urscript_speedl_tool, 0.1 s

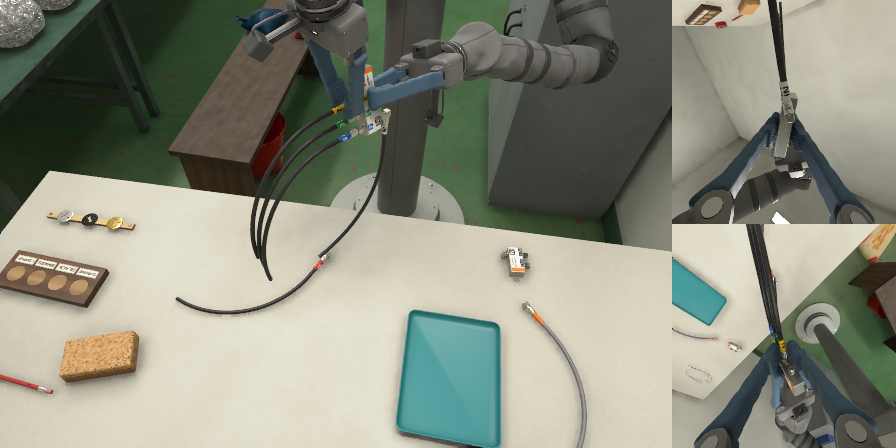R -1 437 567, 14 98 14, -66 -1 75, 10. L 32 447 594, -75 -14 -65, 65 -35 -68, 16. Camera 753, -3 78 62, 100 4 0

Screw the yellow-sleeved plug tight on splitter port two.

speedl(in_tool([0.000, 0.000, 0.000, 0.00, 0.00, 0.00]), a=5) # right
rq_move(255) # right
speedl(in_tool([0.000, 0.000, 0.000, 0.00, 0.00, 0.00]), a=5) # left
rq_move(255) # left
